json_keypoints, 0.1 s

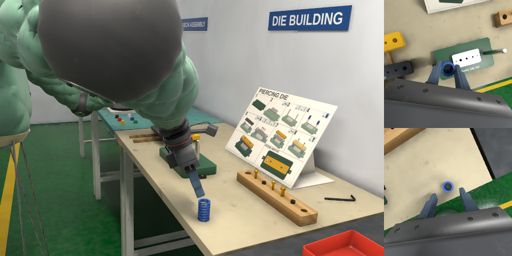R 527 -383 953, 36 -11 -93, -30 -95 0, 54. L 688 70 1016, 34 -20 -92, -51 -86 0, 31. Base. Camera 141 -1060 1315, 46 85 -26, 88 -46 4
{"right": {"points": [484.2, -370.0, 1064.5, 538.2, -347.6, 953.4, 516.1, -418.3, 953.1]}, "left": {"points": [647.0, 94.5, 1126.0, 675.4, 48.2, 1016.0, 701.0, 91.7, 1015.9]}, "base": [0.0, 0.0, 0.000]}

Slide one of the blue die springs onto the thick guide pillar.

{"left": {"points": [646.3, 94.5, 1118.6, 677.3, 52.4, 1008.7, 697.9, 87.6, 1008.6]}}
